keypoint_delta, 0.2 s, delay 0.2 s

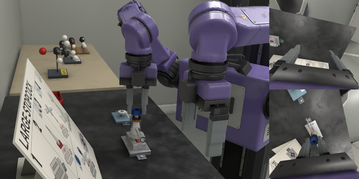R 15 327 798, -1 100 0, 100 1 0, 27. L 136 283 557, 0 100 0, 28 0 -96, 94. Base. Camera 444, 1 32 95, 100 -3 0

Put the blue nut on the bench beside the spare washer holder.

R500500500525500465475500534 L500500500 B500500500
